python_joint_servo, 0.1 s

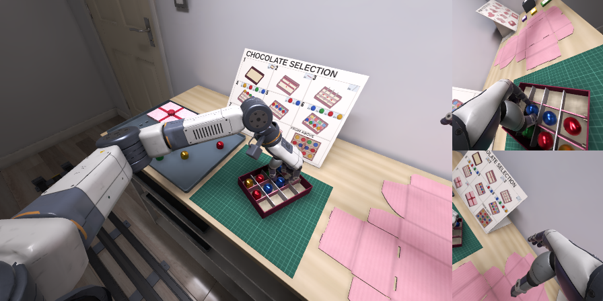R joints 112 72 -77 117 -95 91 -136, 477 -319 272, 0 0 -100, 100 0 0, 96, tips 15 -12 123, 21 106 124, 4 106 125, -13 107 122, -28 104 102. L joints 71 22 -71 94 88 -69 -26, 499 -46 35, 0 1 -100, 2 100 1, 12, tips 16 -28 124, 16 -65 125, 7 -44 66, -10 -42 59, -22 -41 53. Torso joints 570. Base. Head 15 44. Camera 129 22 483, 69 19 -70, 26 -96 0
right.servo_j([1.954, 1.264, -1.340, 2.048, -1.650, 1.588, -2.367])
right.gripper.move(0.096)
right.move_thumb(0.015, -0.012, 0.123)
right.move_index(0.021, 0.106, 0.124)
right.move_middle(0.004, 0.106, 0.125)
right.move_ring(-0.013, 0.107, 0.122)
right.move_little(-0.028, 0.104, 0.102)
left.servo_j([1.237, 0.391, -1.238, 1.645, 1.537, -1.206, -0.445])
left.gripper.move(0.012)
left.move_thumb(0.016, -0.028, 0.124)
left.move_index(0.016, -0.065, 0.125)
left.move_middle(0.007, -0.044, 0.066)
left.move_ring(-0.010, -0.042, 0.059)
left.move_little(-0.022, -0.041, 0.053)
torso.move(0.570)
base.move(0.000, 0.000, 0.000)
head.move(0.268, 0.773)

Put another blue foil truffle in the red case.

left.servo_j([1.236, 0.391, -1.239, 1.646, 1.536, -1.205, -0.445])
left.gripper.move(0.009)
left.move_thumb(0.016, -0.029, 0.124)
left.move_index(0.016, -0.064, 0.125)
left.move_middle(0.007, -0.044, 0.065)
left.move_ring(-0.010, -0.042, 0.058)
left.move_little(-0.022, -0.041, 0.052)
